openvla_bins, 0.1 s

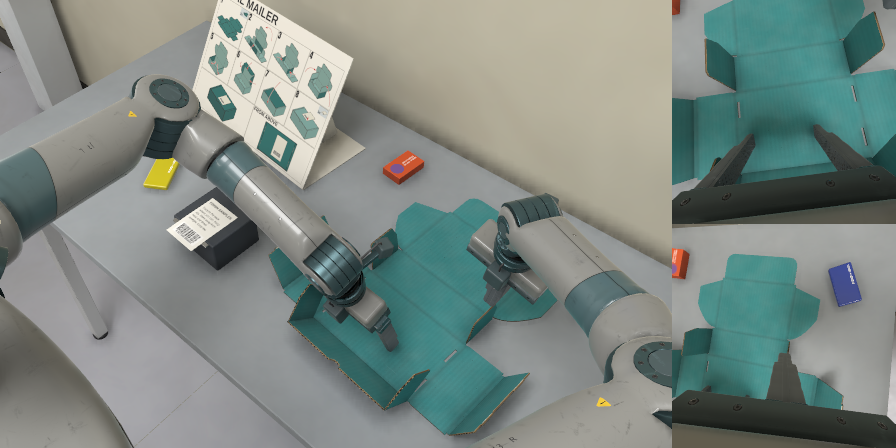R 264 121 1126, 1 47 88, 70 62 -34, 0. L 56 178 1201, 24 46 86, 70 53 -48, 108. Base. Camera 1038, -1 -66 -75

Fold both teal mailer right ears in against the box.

132 133 139 128 128 128 1 128 128 128 128 128 128 214 128 128 128
